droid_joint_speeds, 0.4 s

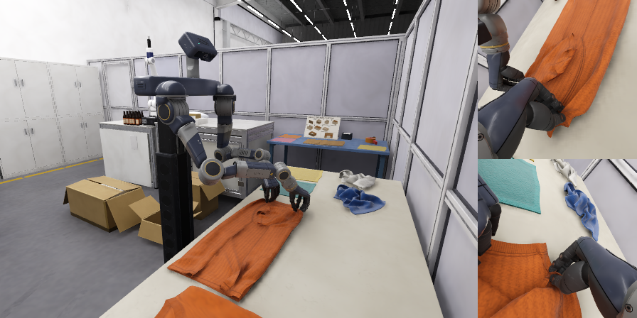R joints 2 43 -56 54 47 -46 -21, 553 71 817, 1 1 -100, 57 82 2, 0, tips 12 34 124, 22 47 125, 3 50 125, -12 48 122, -27 49 109. L joints -65 -13 51 102 31 -61 -35, 392 100 818, 2 -1 -100, -70 71 -2, 0, tips 15 -36 125, 21 -51 126, 4 -49 125, -12 -47 122, -28 -49 109. Torso joints 650. Base. Camera 806 -1037 1346, -44 86 -25, 89 46 1

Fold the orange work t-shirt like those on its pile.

[-0.02, 0.06, 0.00, 0.16, -0.08, -0.14, 0.18, 1.00, -0.001, 0.003, 0.000, 0.000, 0.000, 0.000, 0.001, -0.004, -0.001, 0.000, 0.000, 0.000, 0.000, 0.000, 0.000, -0.05, -0.01, 0.18, 0.19, 0.05, -0.22, -0.01, 1.00, 0.005, -0.017, -0.015, -0.001, 0.011, -0.008, 0.000, 0.005, -0.002, 0.000, 0.000, 0.000, 0.000, 0.000, 0.000, 0.002, 0.000, 0.000, 0.000]
